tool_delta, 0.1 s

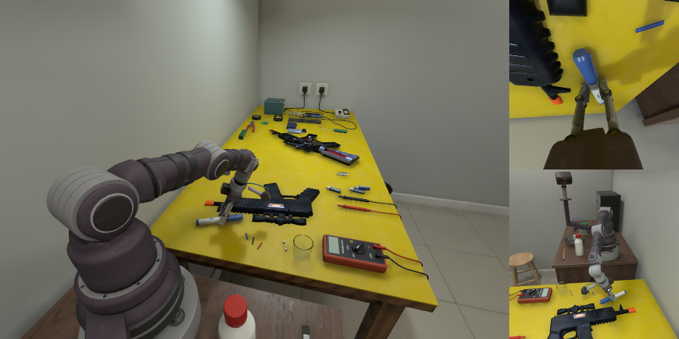R -94 452 505, -42 91 -8, 18 0 -98, 16. Camera 1231, 0 50 86, 100 0 0

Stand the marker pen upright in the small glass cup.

R500501497500502500485
